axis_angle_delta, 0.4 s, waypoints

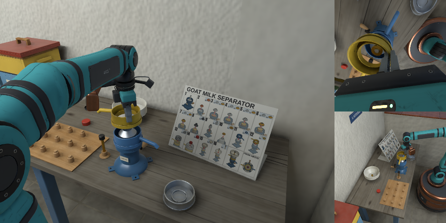R 527 106 260, 0 -1 -100, -72 -69 1, 4. Camera -103 -331 724, 79 35 -50, 41 -91 0

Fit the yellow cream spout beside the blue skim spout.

position: -0.5 -0.2 -0.8; rotation: 0.50 -0.20 0.84 0.4; gripper: 0.0
